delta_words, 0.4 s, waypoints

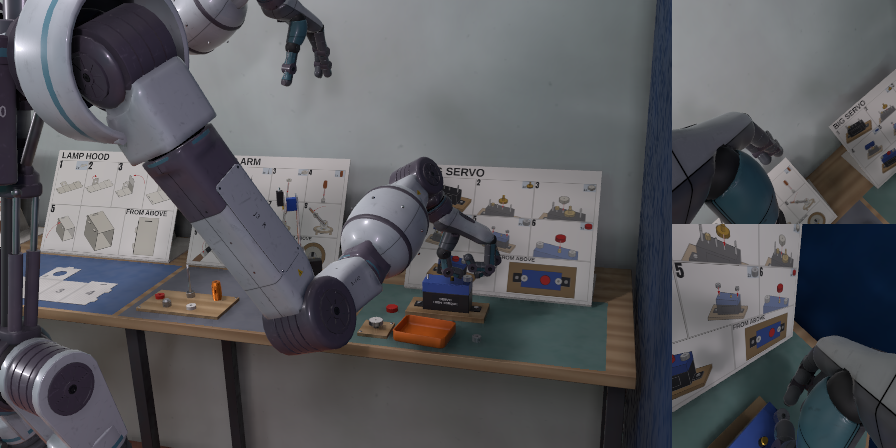R 252 620 1503, -3 100 2, 100 3 -2, 9, tips 24 37 133, 26 79 136, 9 54 93. L -73 191 1644, 0 100 0, -52 0 -85, 119, tips 21 14 152, 30 -130 154, 6 -130 154. Base. Camera 704, -1 31 95, 100 5 0

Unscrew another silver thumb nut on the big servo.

R left 4 down 2 away 2 tipnear 2 cw 41 tipright 1 close 1t500500500i500500500m500500500 L right 0 B500500500
